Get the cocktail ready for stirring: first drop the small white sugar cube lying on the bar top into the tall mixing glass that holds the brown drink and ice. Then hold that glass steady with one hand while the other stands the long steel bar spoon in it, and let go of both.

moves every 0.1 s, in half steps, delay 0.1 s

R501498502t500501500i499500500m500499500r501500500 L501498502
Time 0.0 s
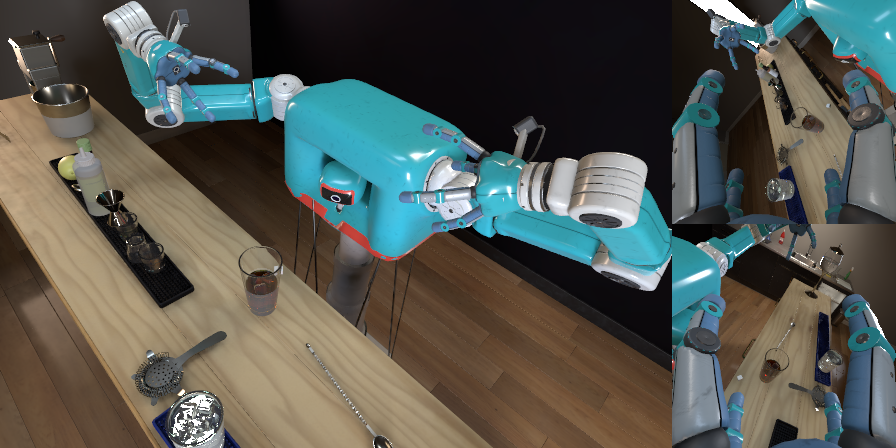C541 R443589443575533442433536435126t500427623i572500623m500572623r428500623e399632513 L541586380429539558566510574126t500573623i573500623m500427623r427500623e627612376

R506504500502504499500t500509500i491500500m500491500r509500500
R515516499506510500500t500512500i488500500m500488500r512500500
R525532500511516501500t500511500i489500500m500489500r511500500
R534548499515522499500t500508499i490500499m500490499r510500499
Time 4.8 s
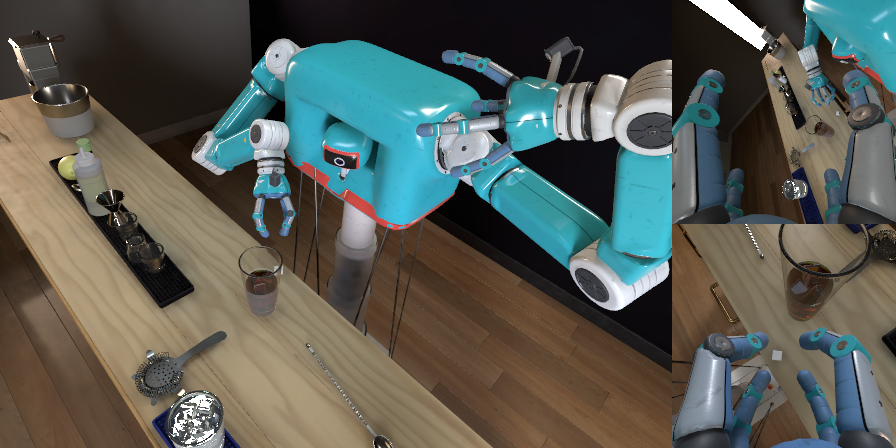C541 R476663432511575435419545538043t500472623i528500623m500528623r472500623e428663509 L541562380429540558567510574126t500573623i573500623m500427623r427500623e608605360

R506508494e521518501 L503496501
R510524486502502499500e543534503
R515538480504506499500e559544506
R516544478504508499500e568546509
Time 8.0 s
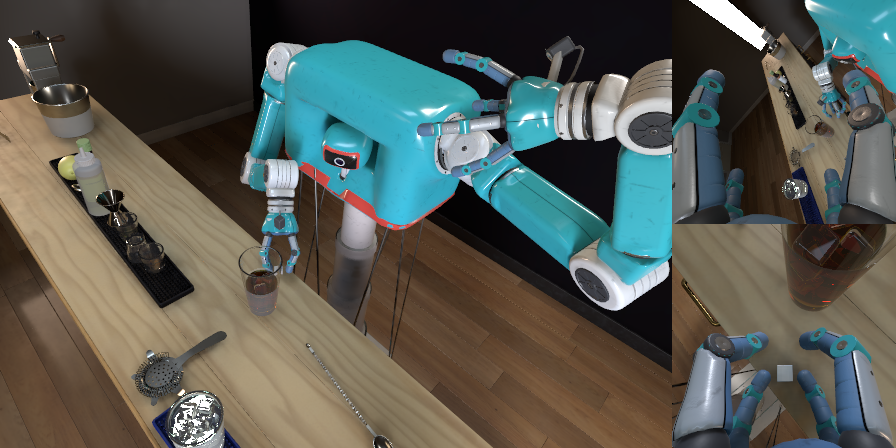C541 R480685426504578438426545550043t500472623i528500623m500528623r472500623e456681518 L541561380429540558567510574126t500573623i573500623m500427623r427500623e608605360

R501506502
R500506500
R500506500
R500498500
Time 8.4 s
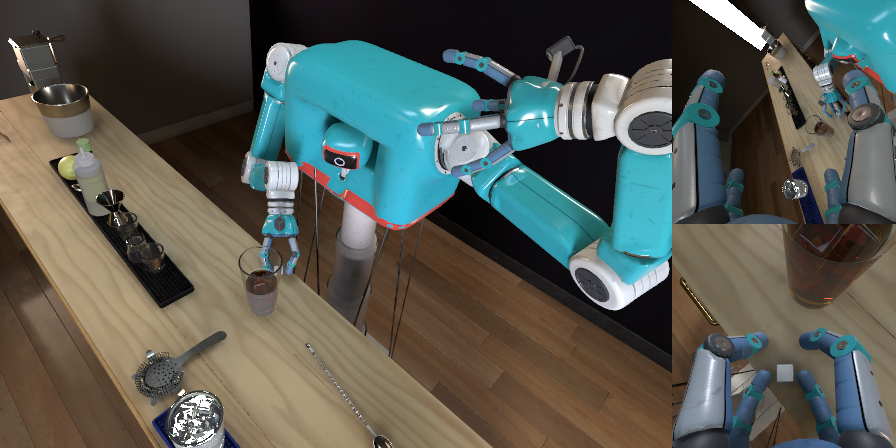C541 R480686426504578437426545550042t500472623i528500623m500527623r473500623e456681518 L542561380429540558567510574126t500573623i573500623m500427623r427500623e608605360

hold
Rm500502501r498500501
hold
hold
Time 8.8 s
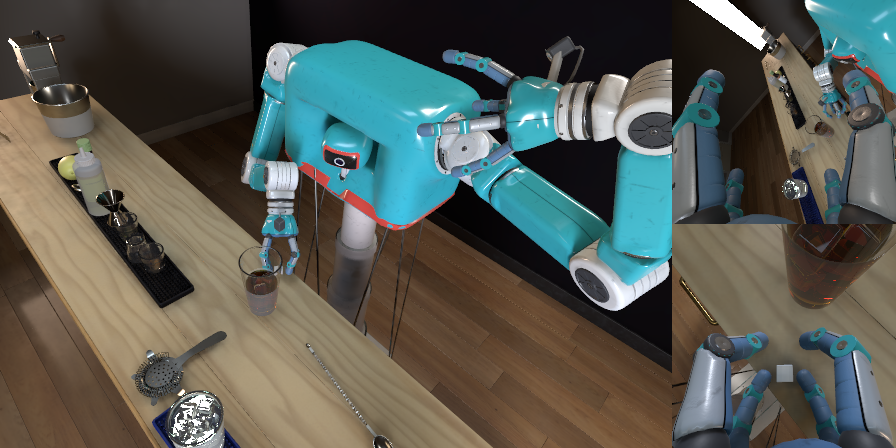C541 R480686426504578438426544550042t500472623i528500623m500527623r473500623e457681518 L541561380429540558567510574126t500573623i573500623m500427623r427500623e608605360

hold
Rt500504500i495500500m500496500r503500500
R501500502t500512500i488500500m500488500r512500500
R503502501t500512500i488500500m500488500
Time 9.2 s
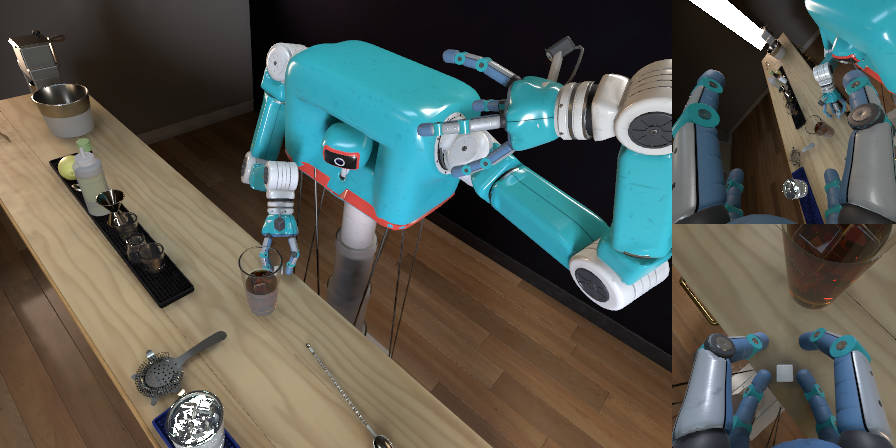C541 R480686426504578438426544550036t500475623i525500624m500524623r475500623e457681518 L541561380429540558567510574126t500573623i573500623m500427623r427500623e608605360

R502502499t500512500i488500500m500488500r512500500
R500502500t500503499i494500498m500495498r505500498
Rt500504497i491500495m500491495r509500495
Rt500506495i488500492m500485491r514500491
